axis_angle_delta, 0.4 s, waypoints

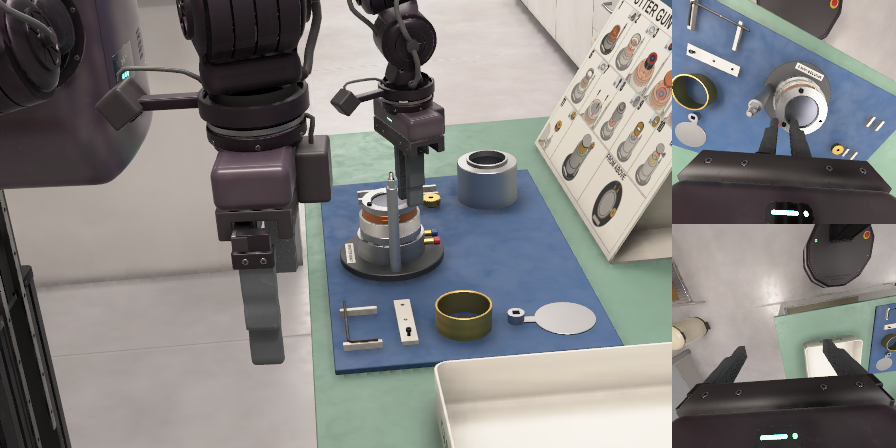R 336 -466 314, 0 0 -100, 0 100 0, 110. L 438 139 109, 0 0 -100, -41 91 0, 16. Base. Camera 426 -1080 672, -6 89 -44, 100 4 -7

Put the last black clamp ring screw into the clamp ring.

right position: 0.0 0.0 0.0; rotation: -0.64 -0.77 -0.03 0.1
left position: 0.7 -1.2 1.2; rotation: 0.00 -0.02 1.00 9.7
base: 0.0 0.0 0.0
